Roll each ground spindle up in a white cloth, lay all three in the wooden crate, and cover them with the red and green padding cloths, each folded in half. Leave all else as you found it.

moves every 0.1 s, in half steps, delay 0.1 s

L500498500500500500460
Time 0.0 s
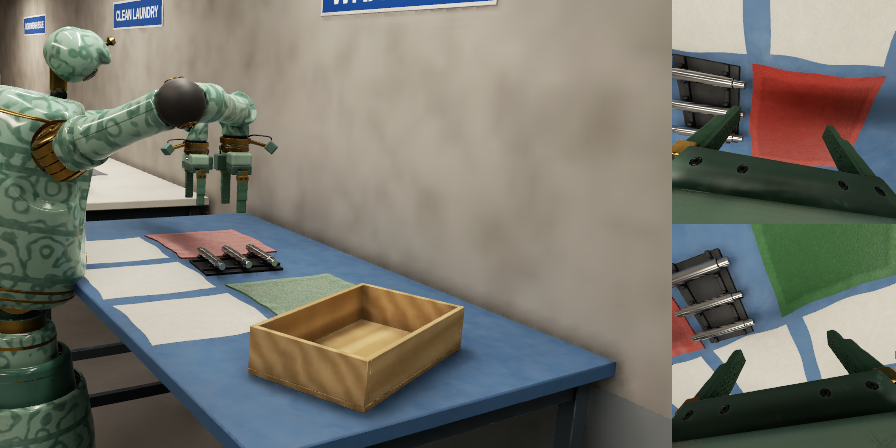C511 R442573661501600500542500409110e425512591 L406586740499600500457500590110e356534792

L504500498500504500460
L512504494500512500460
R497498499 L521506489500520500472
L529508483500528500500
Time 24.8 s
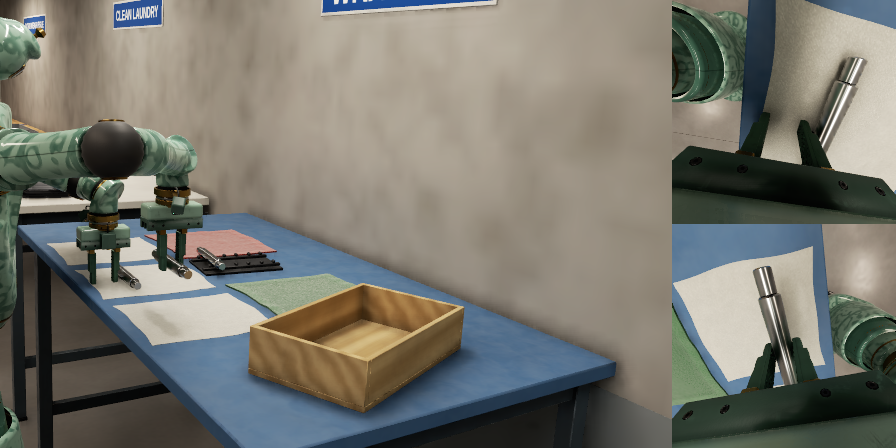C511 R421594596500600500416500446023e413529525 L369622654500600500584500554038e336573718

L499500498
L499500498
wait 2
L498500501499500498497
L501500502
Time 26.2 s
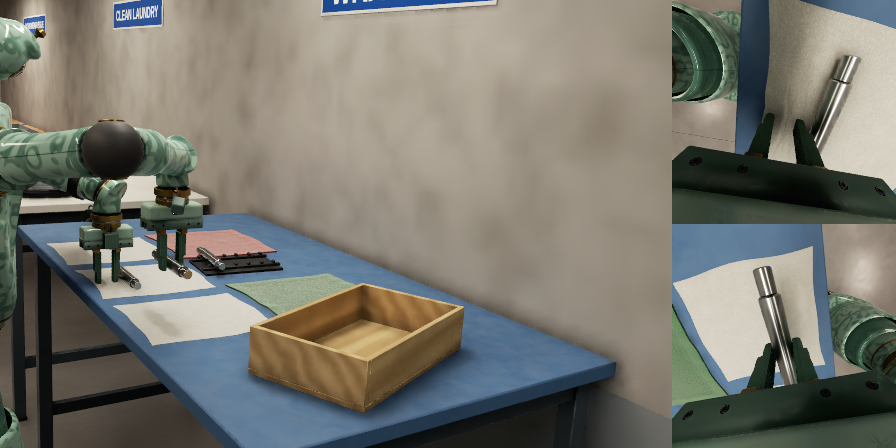C511 R421594596500600500416500446023e413529525 L371622655500600500584500554024e336573718

L504504503499500498497
L502504504
L502504504500500500497
hold
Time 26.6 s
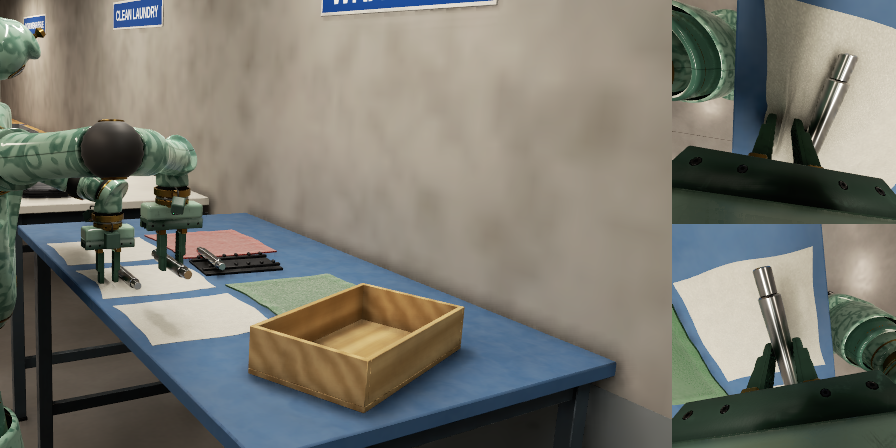C511 R421594596501600500416501446023e413529525 L372622655500600500584500554019e335573718

L501504502502500499497
hold
L500504500500500500497
hold
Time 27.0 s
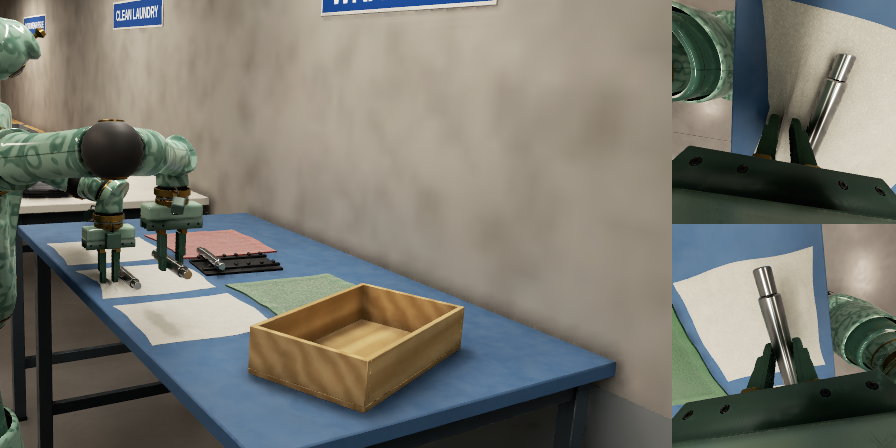C511 R421594596500600500416500446023e413529525 L372622655500600500584500554013e336573718

L498504501499500498497
hold
L498504501502500499497
hold
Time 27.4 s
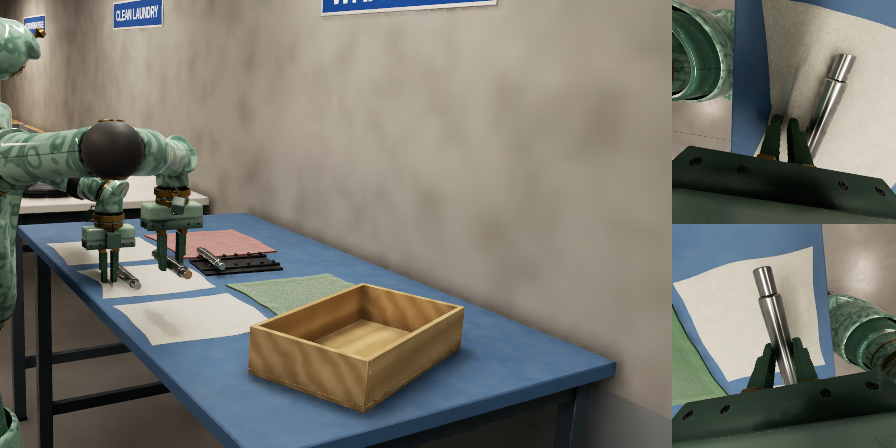C511 R421594596500600500416500446023e413529525 L372622655500600500584500554005e336573718

L500504500500500500497
hold
hold
L501496502
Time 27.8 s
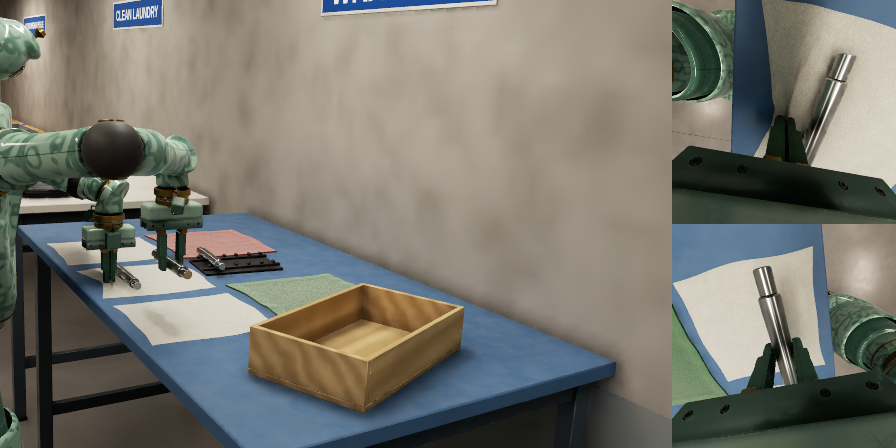C511 R421594596501600500416500446023e413529525 L372622655500600500584500554002e336573718

L502492504
L502486504
L502482504
L505480504
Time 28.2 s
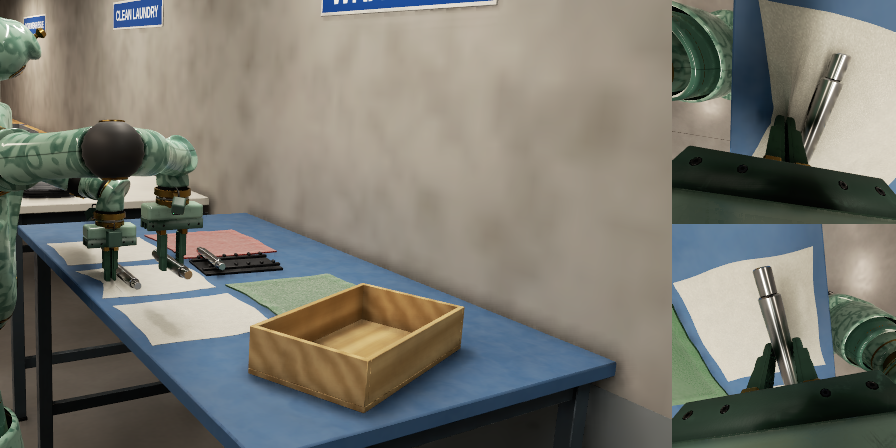C511 R421594596500600500416500446023e413529525 L373620656500600500584500554002e336571718

L507480505
L508482507
L511484508
L513488509502500499500
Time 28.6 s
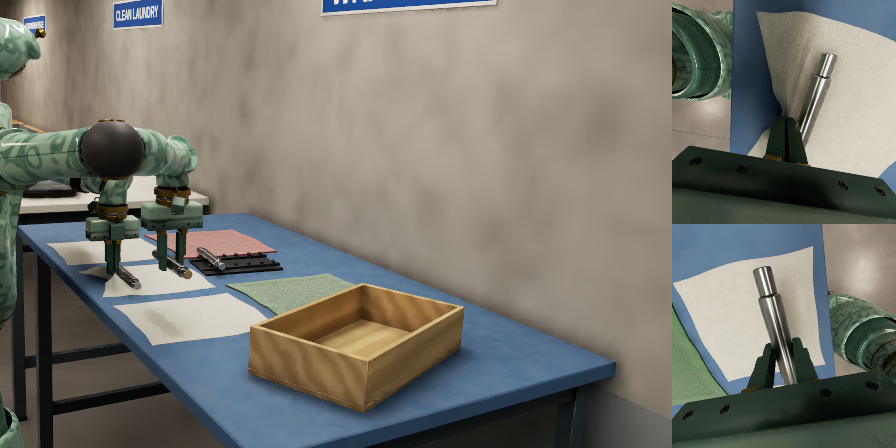C511 R421594596500600500416500446023e413529525 L374616657500600500584500554002e337568719

L513492509
L513496509
L513498509
L513498507
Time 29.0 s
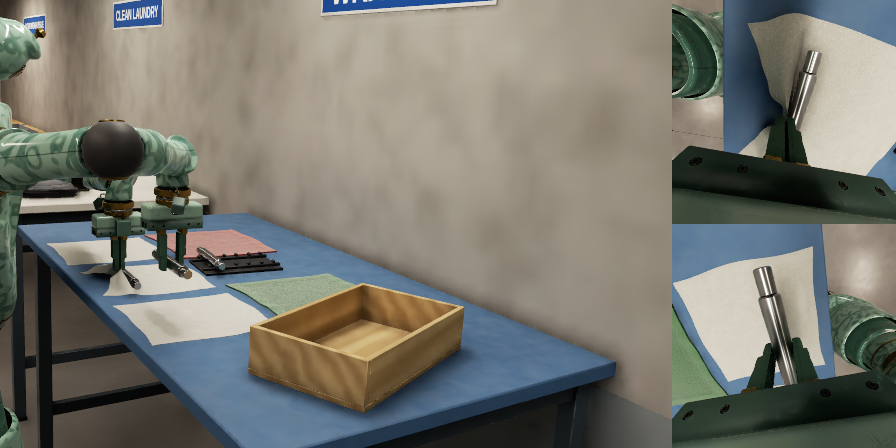C511 R421594596500600500416500446023e413529525 L378615659500600500584500554002e338567719

L507498505
L504500503
hold
hold
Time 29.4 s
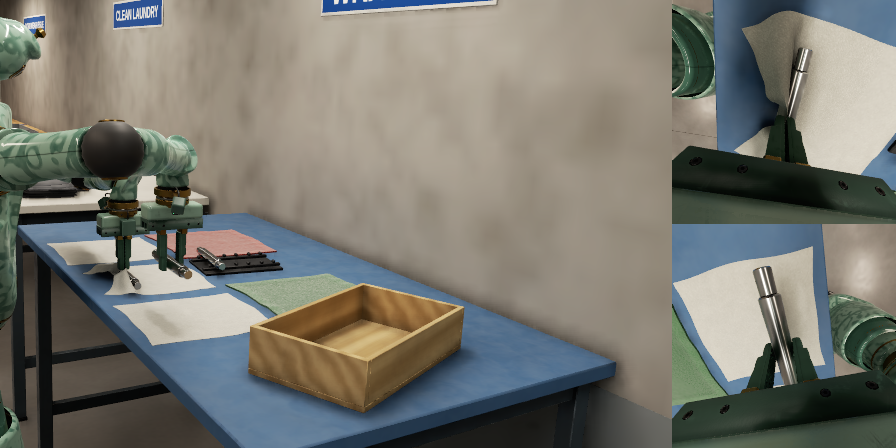C511 R421594596500600500416500446023e413529525 L379615660500600500584500554002e338567719

hold
L500498500497500504500
L504498503493500508500
L507498505489500514500
L508498507488500520500
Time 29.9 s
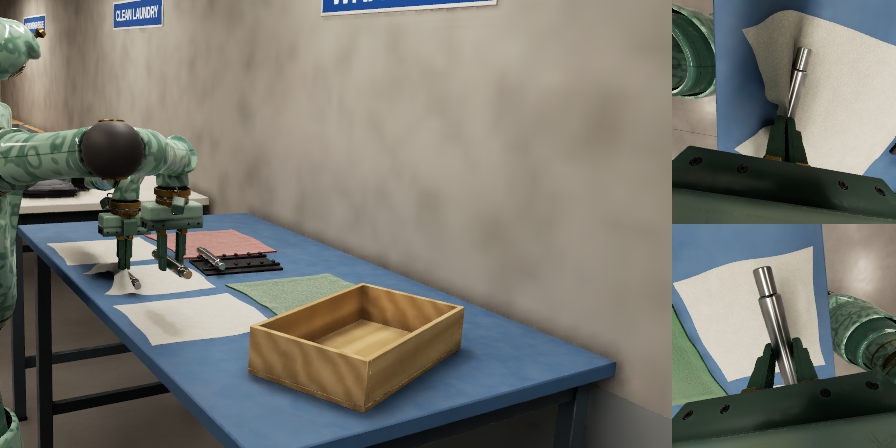C511 R421594596500600500416500446023e413529525 L380615661496600497584505554002e338567719

L510496506486502521500e506504490
L512496505486502521500
L510498506488500520500
L510498506488500520500
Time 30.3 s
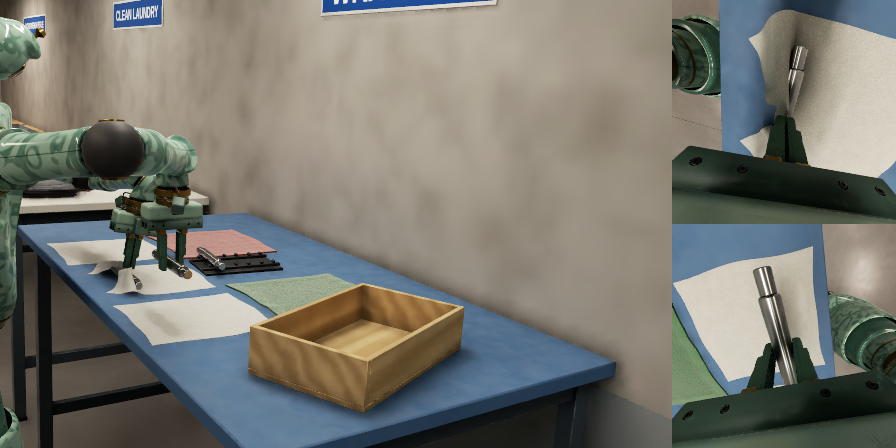C511 R421594596501600500416500446023e413529525 L382614662481597487583523551002e339567717

L510498506488500520500
L510498506486500521500
L510500506486500521500
L510500506488500520500
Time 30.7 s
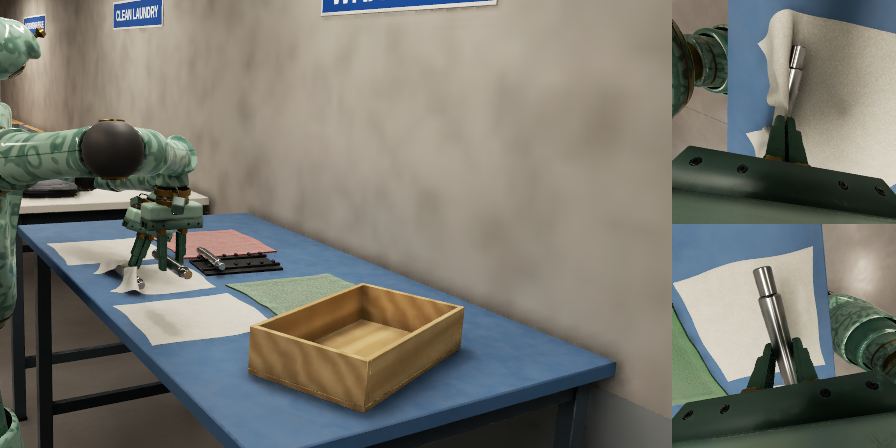C511 R421594596500600500416500446023e413529525 L385614663466592478578540549002e342566714

L510500506489500522500
L511500508488500520500
L509502509489500519500
L508500507490500516500
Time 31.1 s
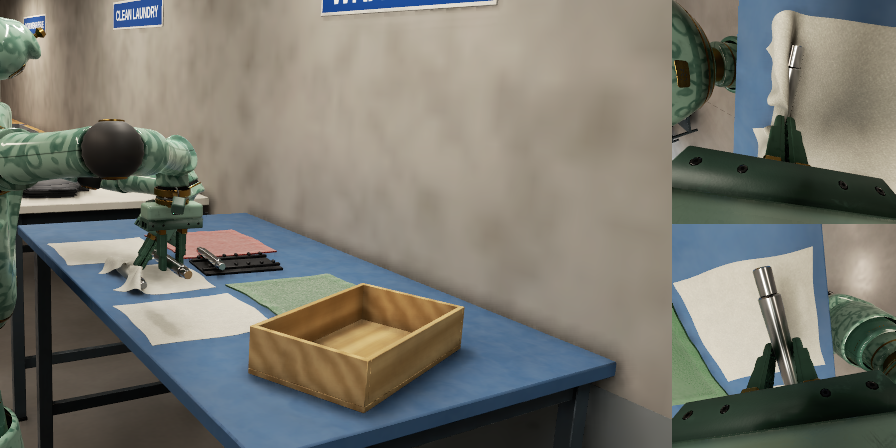C511 R421594596501600500416500446023e413529525 L387615665453583470570556544002e346564709

L506498504493500513500
L504498503496500509500
hold
L500500500498500501500
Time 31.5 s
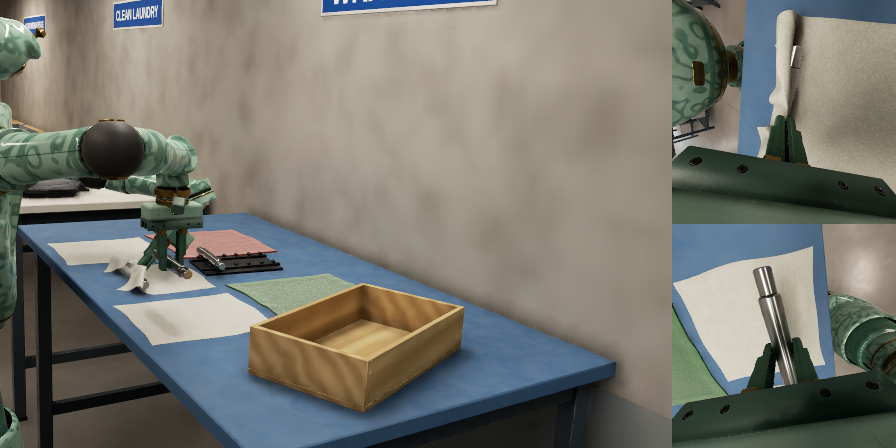C511 R421594596500600500416500446023e413529525 L388615666446577466565564541002e349563705

hold
hold
L501500502
L504500503501500502500
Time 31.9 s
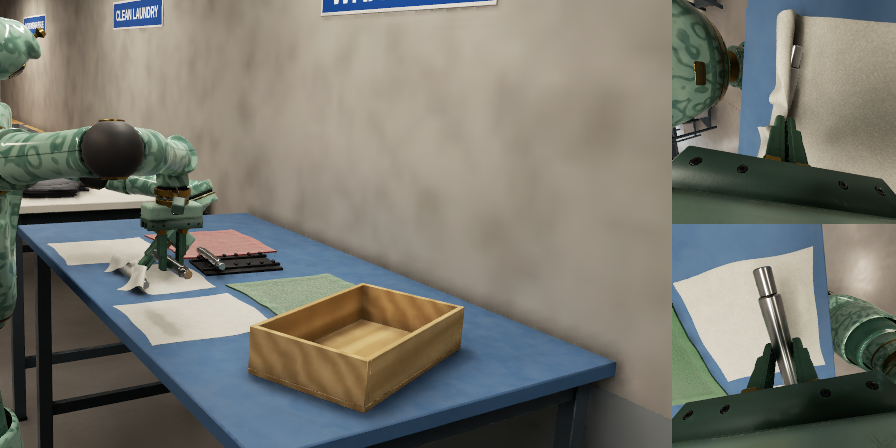C511 R421594596500600500416500446023e413529525 L389615666446577465565564541002e349563705

L507502505
L508504507
L508506507
L507508505
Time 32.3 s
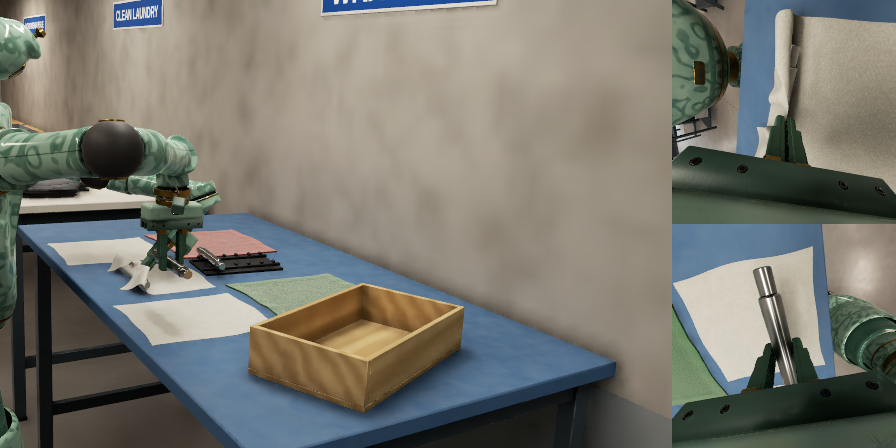C511 R421594596500600500416500446023e413529525 L390616667445576465564565541002e350563702

L507508505
L506508504
L504506503
L501506502
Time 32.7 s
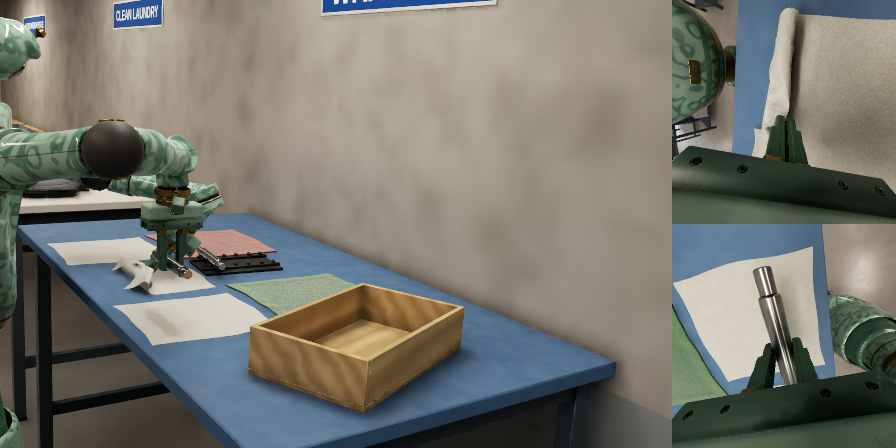C511 R421594596500600500416500446023e413529525 L392618668445576466565565541002e351564700

hold
hold
hold
hold
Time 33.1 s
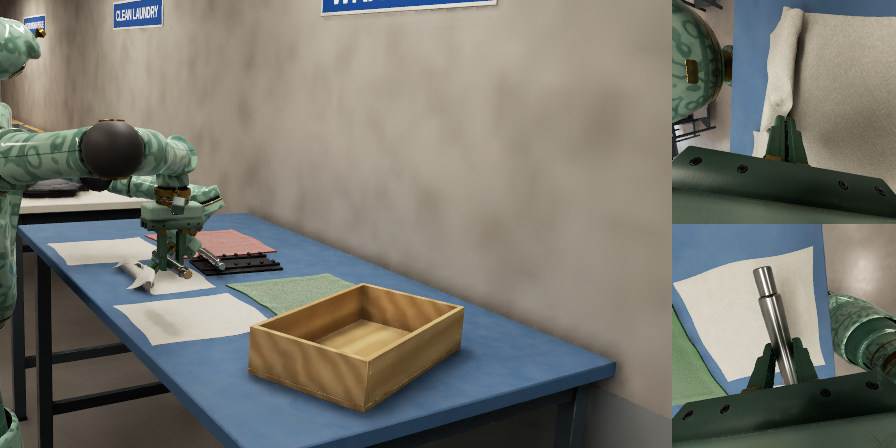C511 R421594596500600500416500446023e413529525 L392618668446576466565564541002e351564700

hold
L500498500500500500512
hold
hold
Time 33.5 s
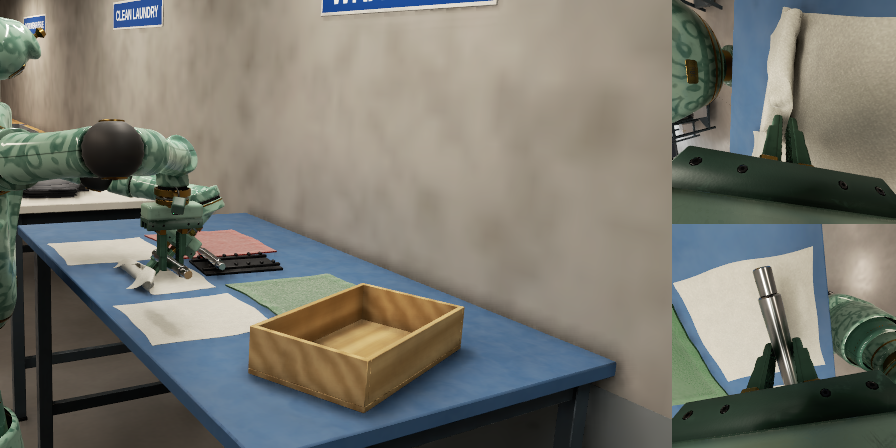C511 R421594596500600500416500446023e413529525 L392618668445576466565564541014e352564699

hold
L501496502501500497500
L506490504504500494500
L510484506508500489500
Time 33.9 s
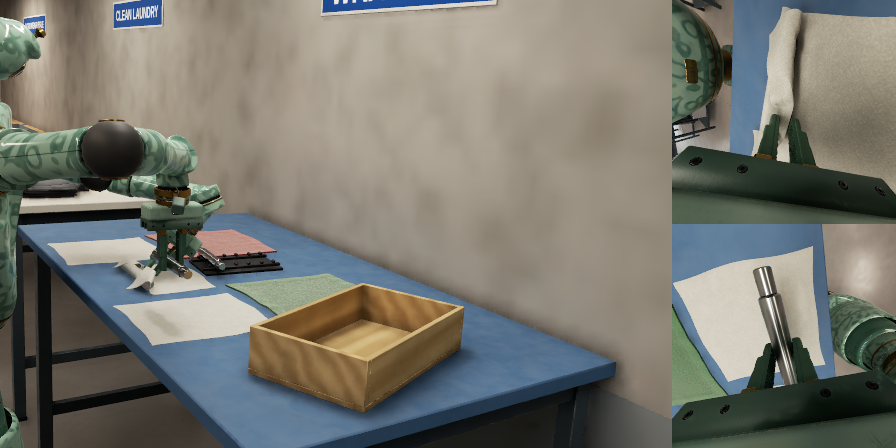C511 R421594596500600500416500446023e413529525 L393617669447578466566563542014e351563700

L510482506510500484500
L506484504511500481500
L502486504511500481500
L500486500511500481500
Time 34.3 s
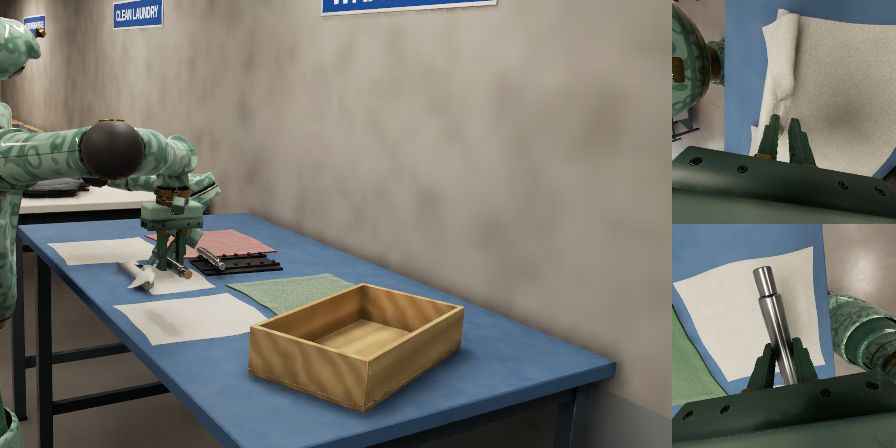C511 R421594596500600500416500446023e413529525 L395614670457586473573551546014e349562706

L500486500511500481500
L498486501512498483500
L498486501512498483500
L497486499511500481500e486504521
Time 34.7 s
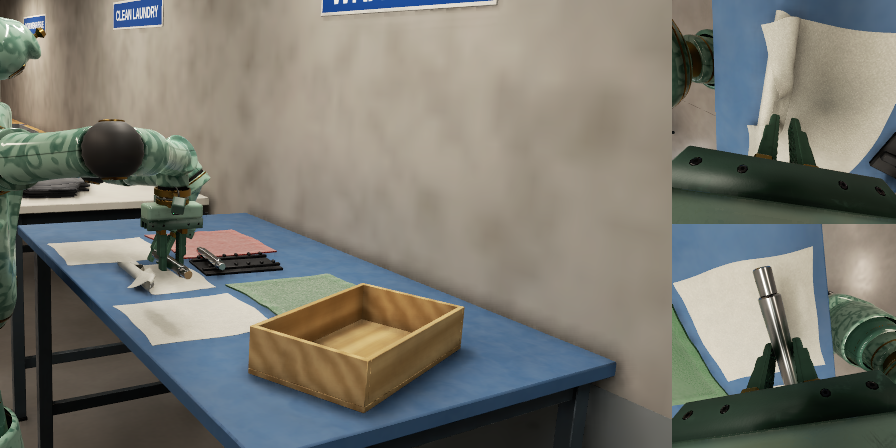C511 R421594596500600500416500446023e413529525 L395612670469593480578537550014e346561711

L494488496512500480500
L490488494512500480500
L488488495512500483500
L488488495512500483500
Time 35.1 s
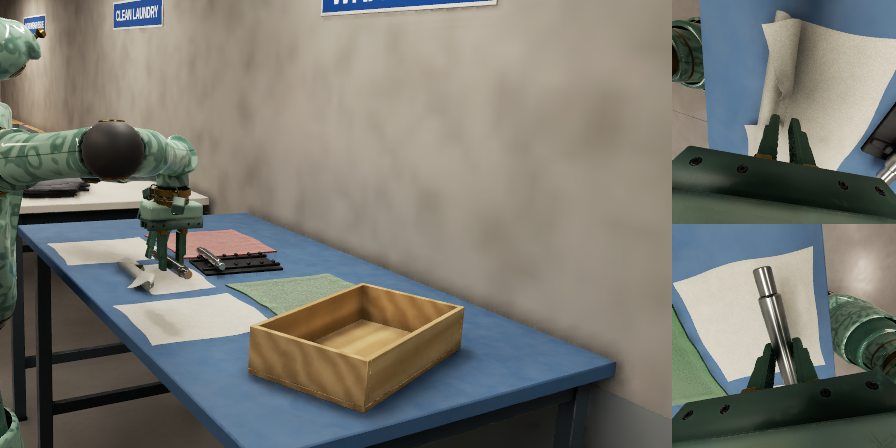C511 R421594596500600500416500446023e413529525 L393609669482598489582521553014e343561715

L488488495511500481500
L487488493511500481500
L487488493510500484500
L490490494507500487500
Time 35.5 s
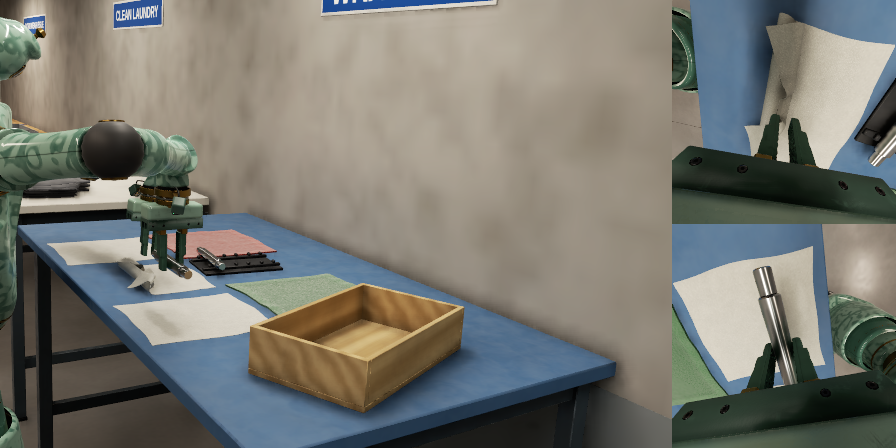C511 R421594596500600500416500446023e413529525 L391607668496600497584506554014e341560718

L494492496506500490500
hold
L497498499
hold
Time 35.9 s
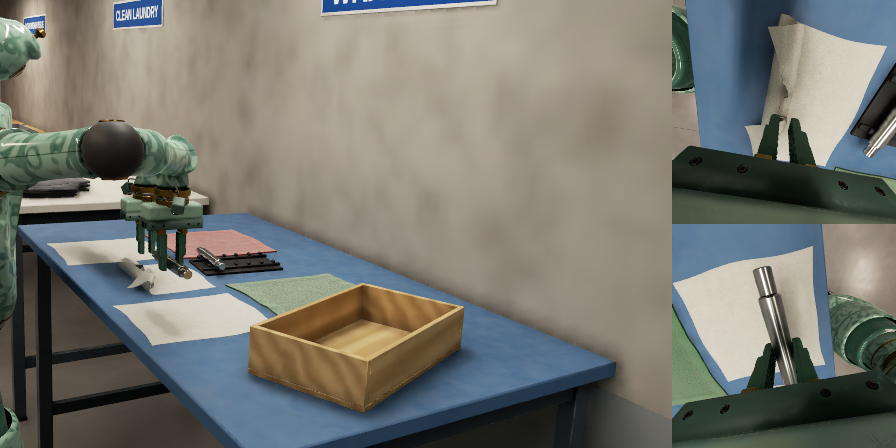C511 R421594596500600500416500446023e413529525 L391606667500600500584500554014e340559719

hold
L491502496
L484506490502502499500
L475512486
L471514483
L471518483
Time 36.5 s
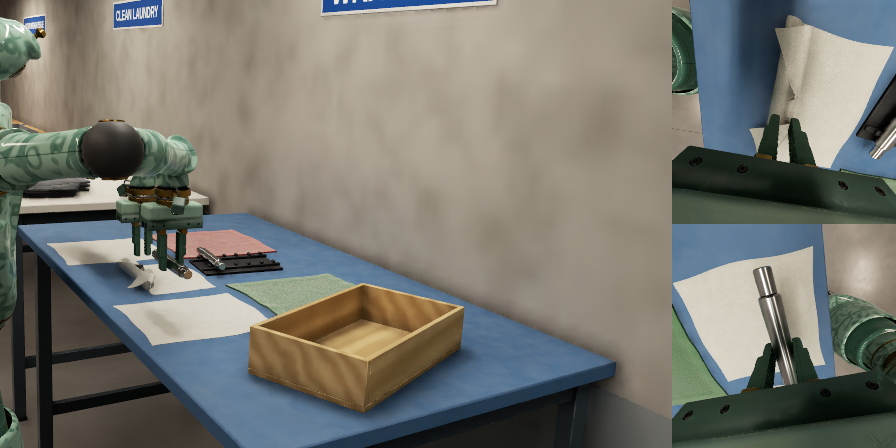C511 R421594596500600500416500446023e413529525 L387608665500600500585500553014e340560720

L471520483
L478524487e494524496
L485524492
L491520496
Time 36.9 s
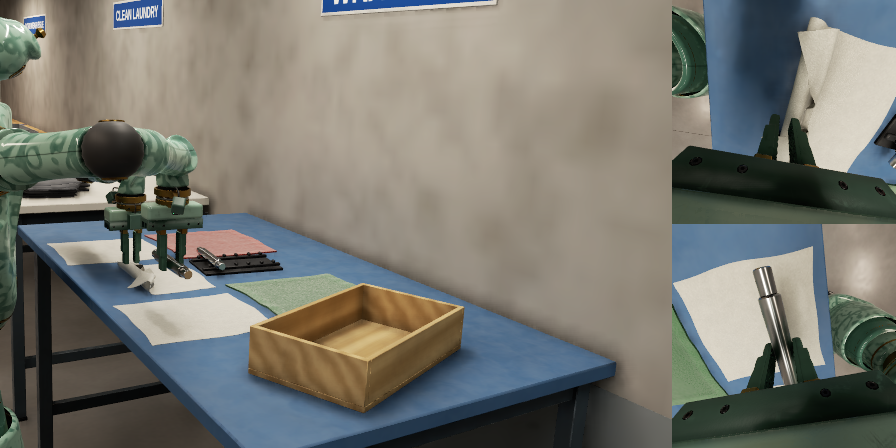C511 R421594596500600500416500446023e413529525 L382613662500600500585500553014e338564719

L495516498
hold
hold
hold
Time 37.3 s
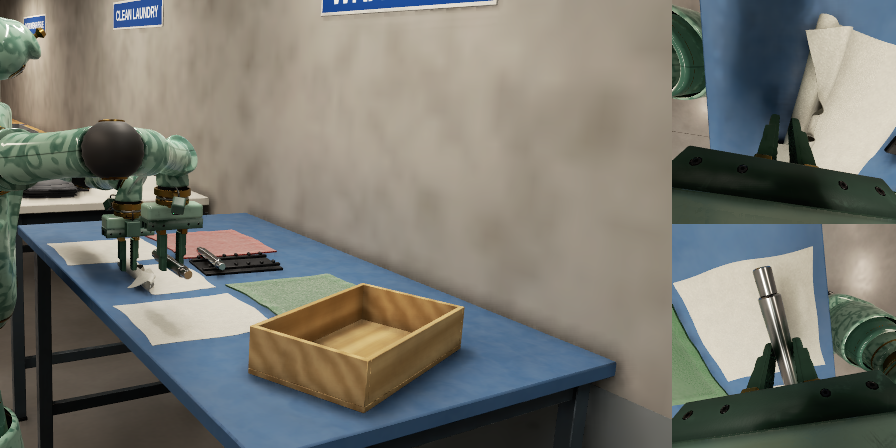C511 R421594596500600500416500446023e413529525 L381616662500600500585500553014e338566719

L500500500
L500502500
L501502502
L506502504
L510502506
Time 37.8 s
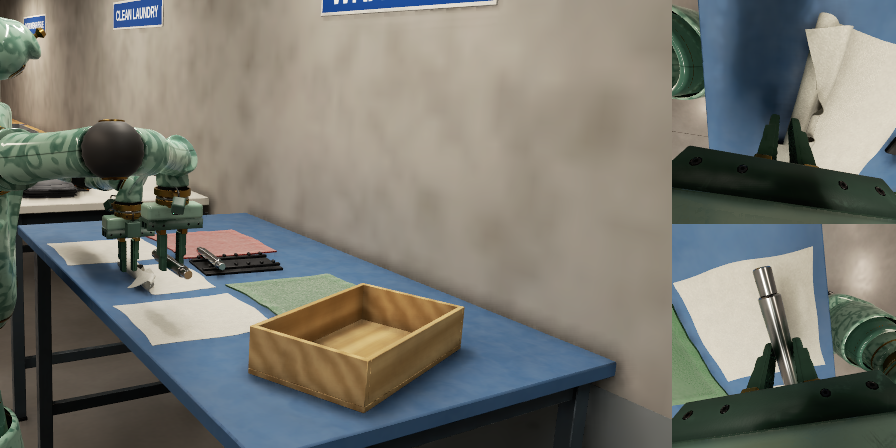C511 R421594596500600500416500446023e413529525 L382616662500600500585500553014e338566719

L511504508
L513504509
L513504509
L511504508
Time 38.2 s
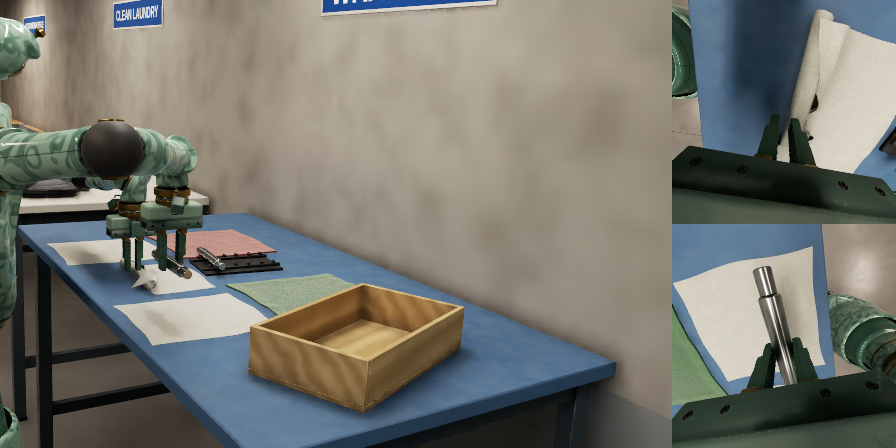C511 R421594596501600500416500446023e413529525 L385616664500600501585499553014e338566719

L510504506
L511504508
L511504508
L511504508
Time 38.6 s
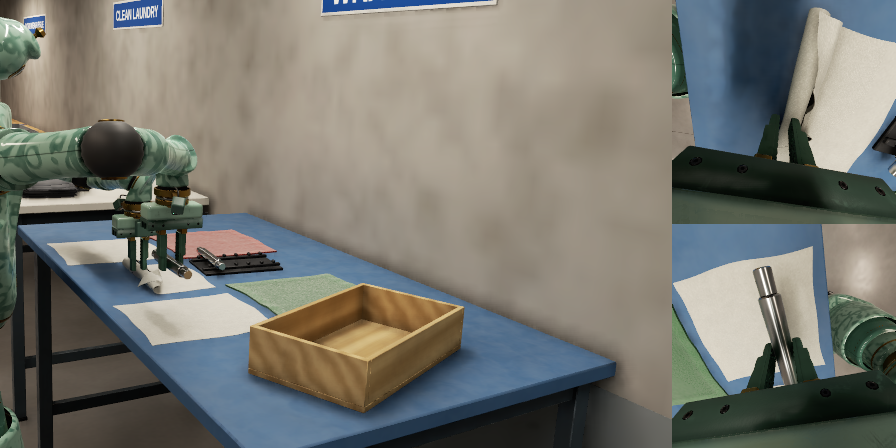C511 R421594596501600500416500446023e413529525 L387616665500600500585500553014e338566718

L511504508
L511504508
L511506508
L510506506
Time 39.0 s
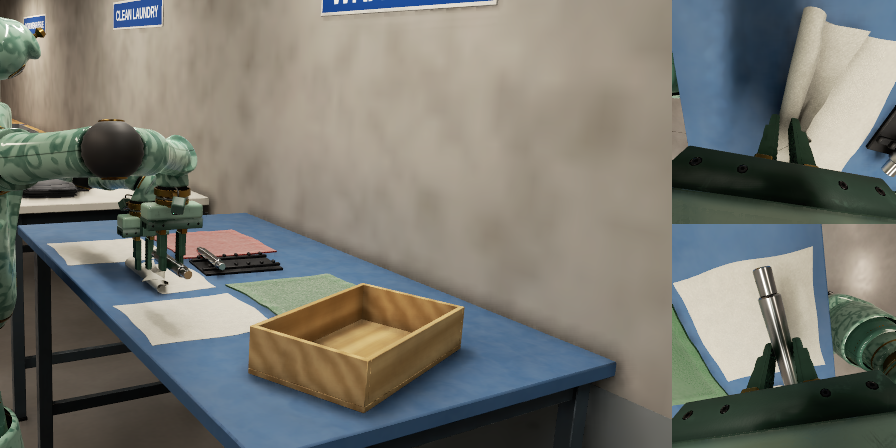C511 R421594596501600500416500446023e413529525 L390616667500600500585500553014e339566718

hold
hold
hold
hold
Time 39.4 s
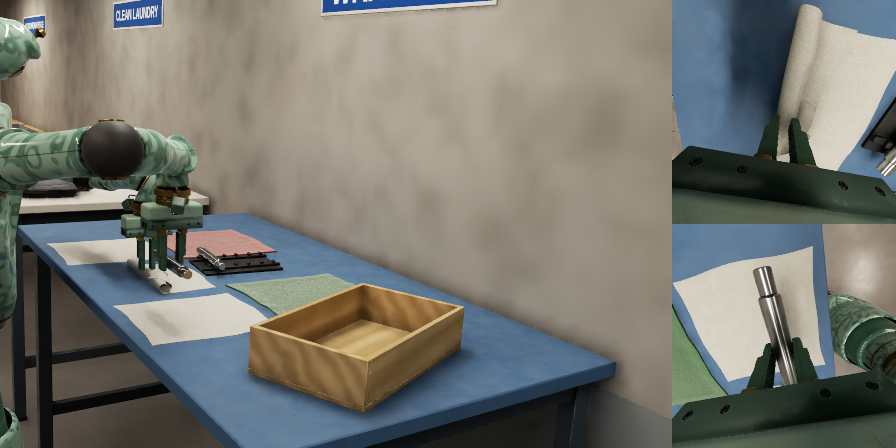C511 R421594596500600500416500446023e413529525 L391616668501600501585499553014e339566718

L498504501
L502502504
L507502505
L511502508
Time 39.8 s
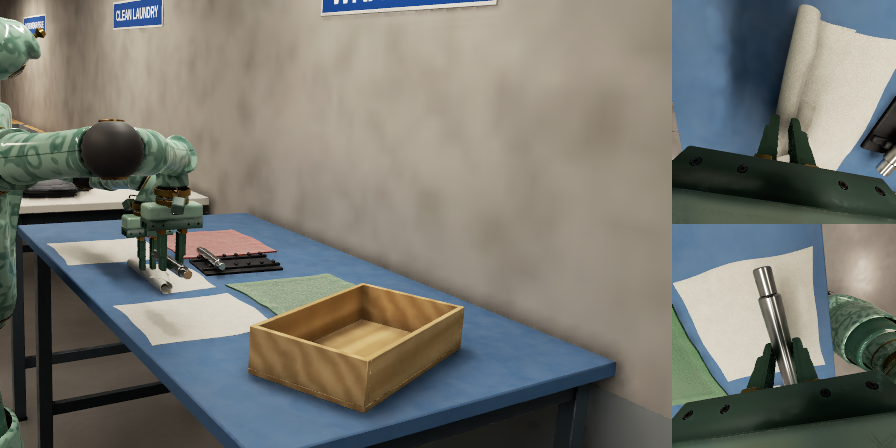C511 R421594596500600500416500446023e413529525 L392616668500600500585500553014e339566718

L511502508
L512504510
L513504509
L513506509
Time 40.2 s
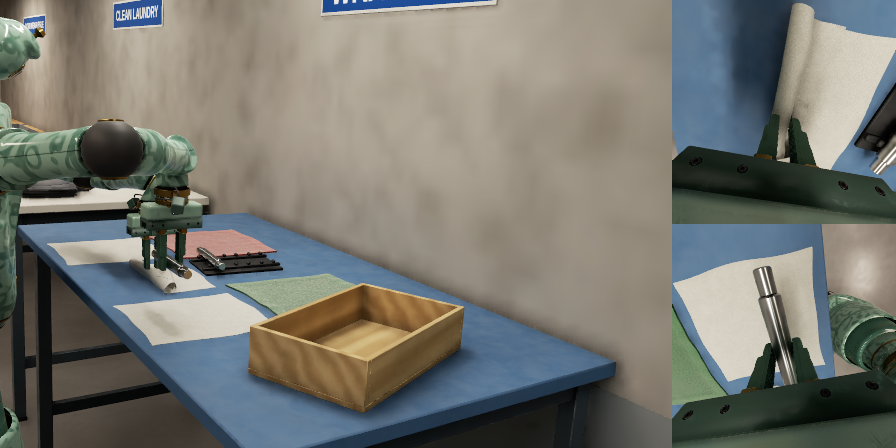C511 R421594596501600500416501446023e413529525 L394616670500600500585500553014e340566717

L512506510
L511504508
L513504507
L511504508
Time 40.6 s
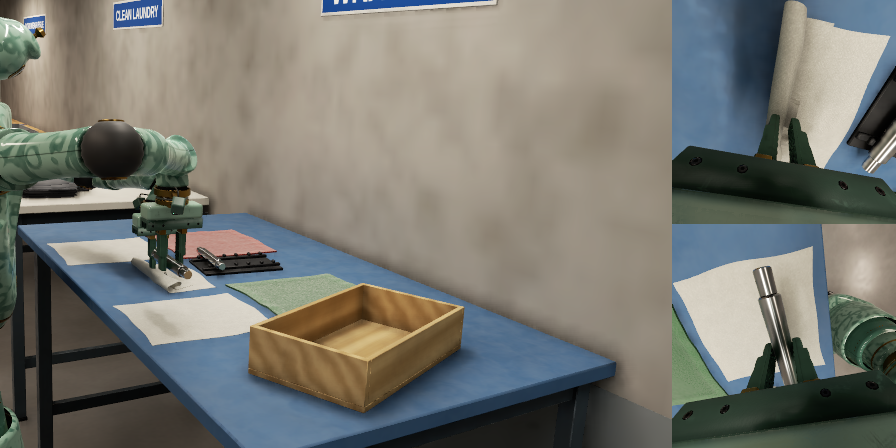C511 R421594596500600500416500446023e413529525 L397616671500600500585500553014e341566716

L511504508
L507506505
hold
hold
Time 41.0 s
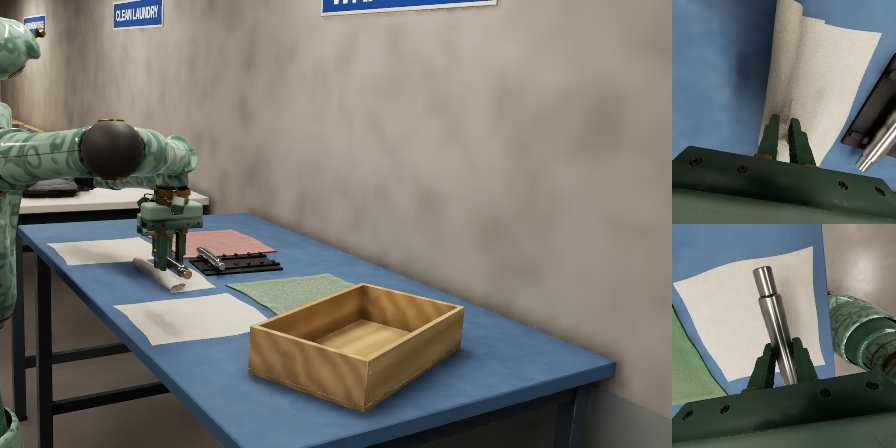C511 R421594596501600500416501446023e413529525 L399616673500600500585500553014e341566716

hold
L497494499
L495486498
L487484493
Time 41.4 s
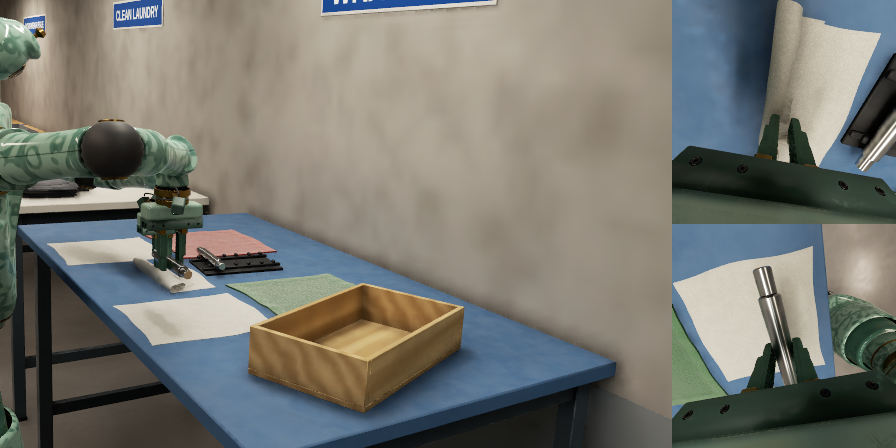C511 R421594596500600500416500446023e413529525 L399615672500600500585500553014e341565716

L478486489500498500500
L471490483
L468496481
L470504481
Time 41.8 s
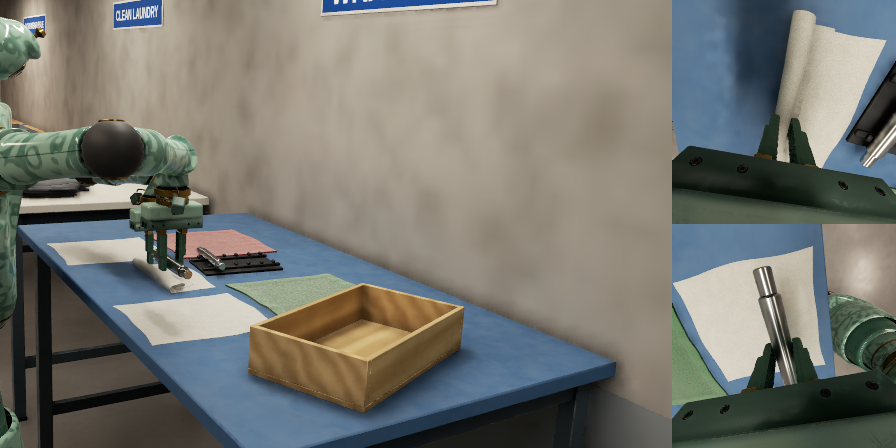C511 R421594596500600500416500446023e413529525 L394613669500600500584500554014e340563718

L478510489
L487514493
L494514496
L497508499
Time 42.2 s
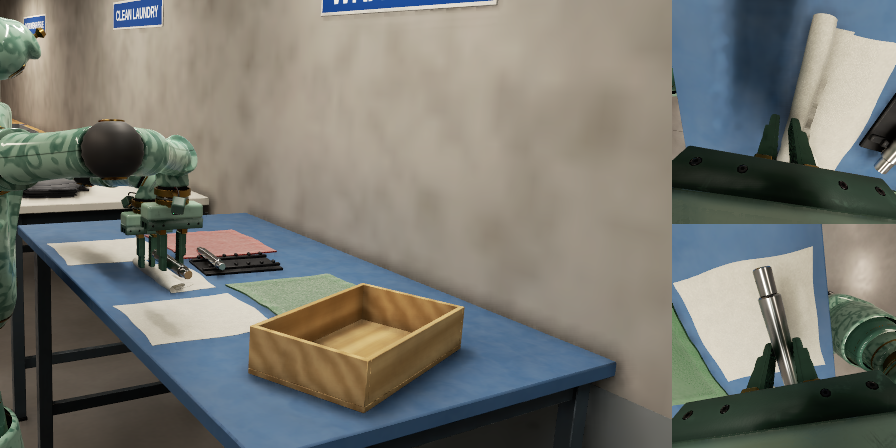C511 R421594596500600500416500446023e413529525 L391615667500600500584500554014e339565718

hold
L500500500
hold
hold
L497502499
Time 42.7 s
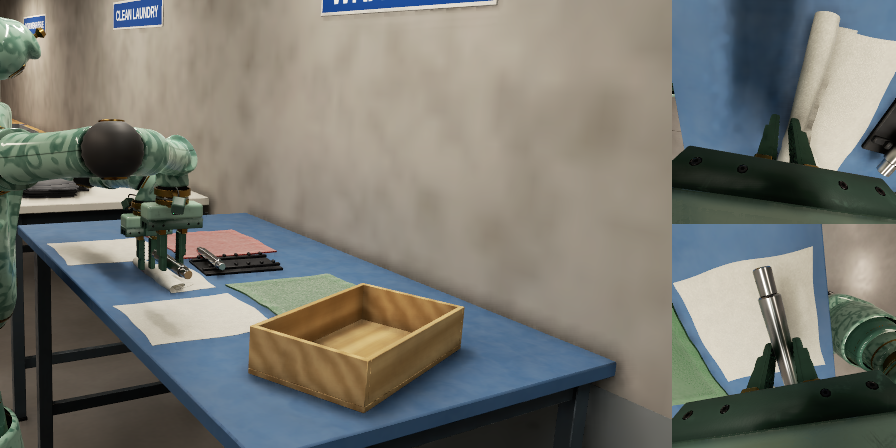C511 R421594596500600500416500446023e413529525 L391616667500600500584500554014e339565718

L498502501
L505502504
L511500508
L513502509
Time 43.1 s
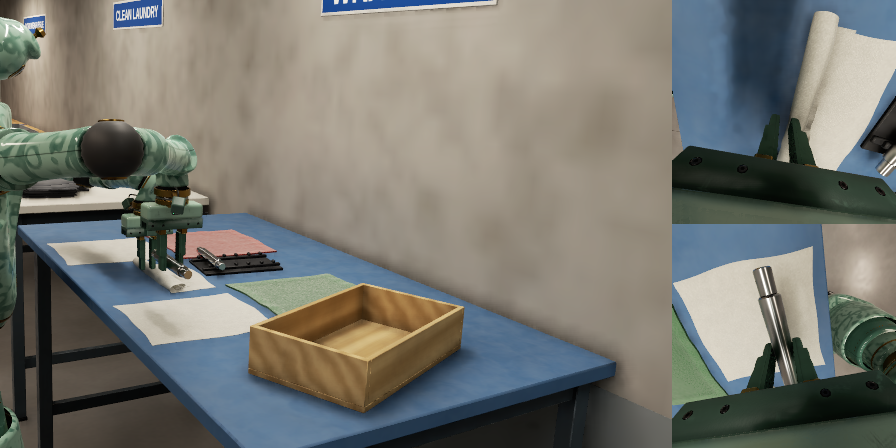C511 R421594596501600500416501446023e413529525 L392616668500600500584500554014e339565718

L513502509
L511504508
L511504508
L513502507
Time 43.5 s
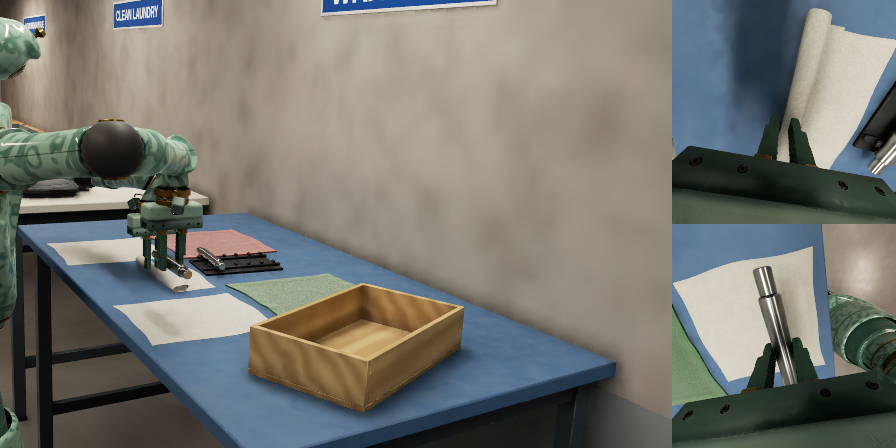C511 R421594596501600500416500446023e413529525 L395616670500600500584500554014e340565717

L513504509
L513504509
L513504509
L513506509
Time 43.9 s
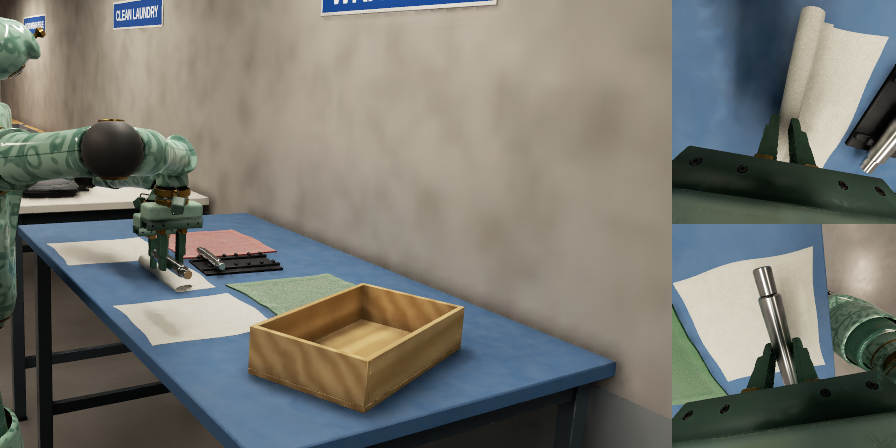C511 R421594596501600500416501446023e413529525 L398616672500600500584500554014e341565716

L511504508
L511504508
L513502507
L513500509
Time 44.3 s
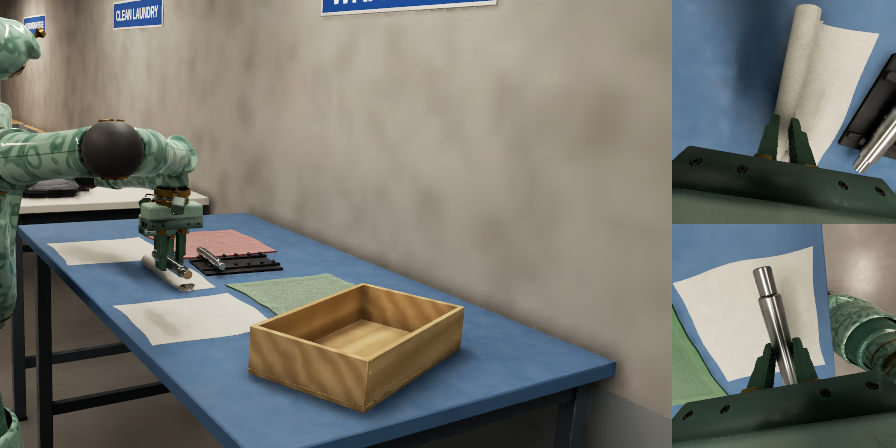C511 R421594596501600500416500446023e413529525 L400616674500600500584500554014e341565715

L513502509
L513504509
L513504509
L513504509
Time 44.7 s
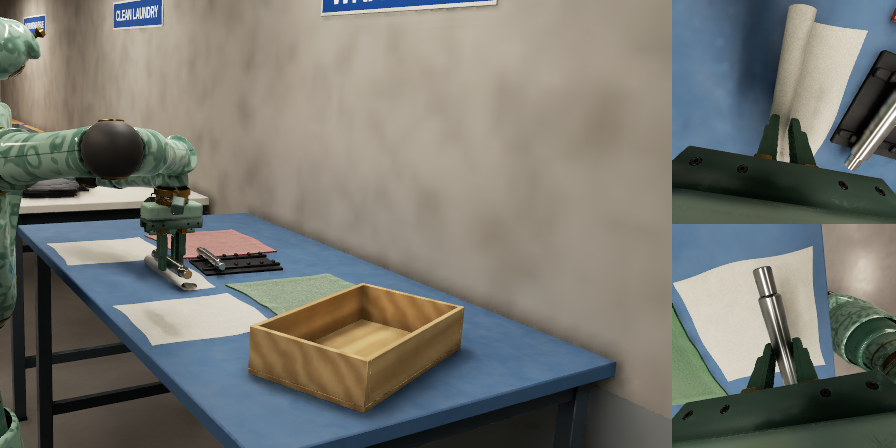C511 R421594596501600500416501446023e413529525 L403616676500600500584500554014e342564714

L513504509
L513504509
L513504509
L513504509
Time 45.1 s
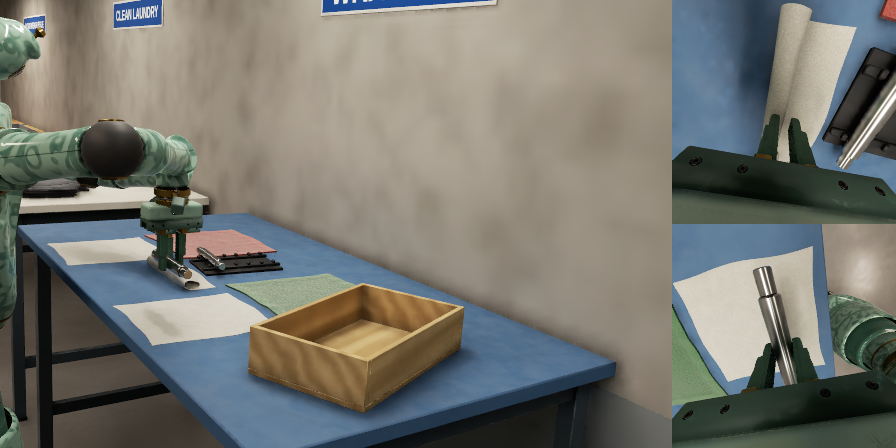C511 R421594596501600500416500446023e413529525 L406616678500600500584500554014e343564713

L513504507
hold
L503504501
hold
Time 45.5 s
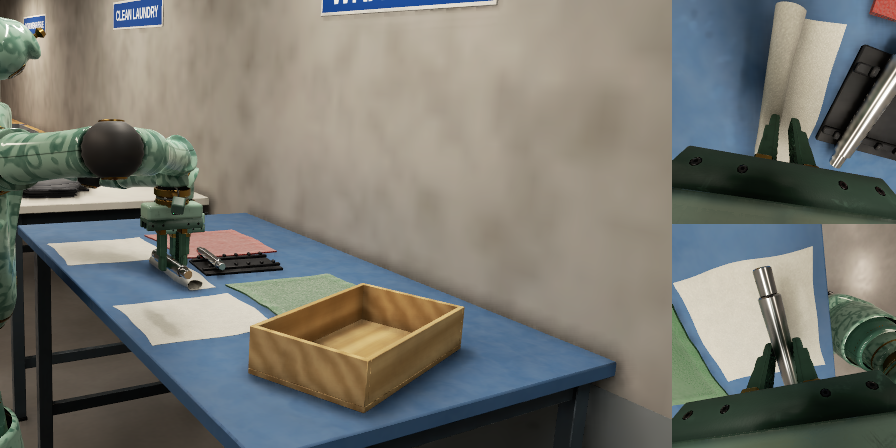C511 R421594596500600500416500446023e413529525 L408616679500600500584500554014e344564712

hold
hold
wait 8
L498498501500500500505
L497492499
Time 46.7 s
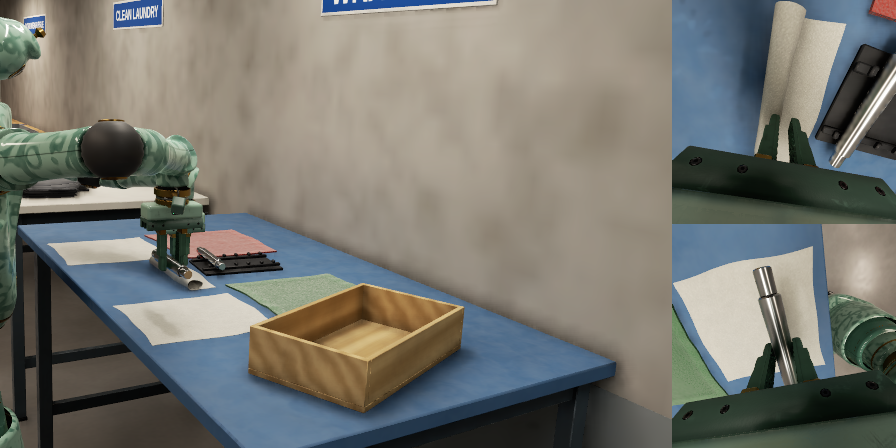C511 R421594596500600500416500446023e413529525 L408616679500600500584500554015e344564712

L494486496499502498500
L483482488
L471484483
L464492478
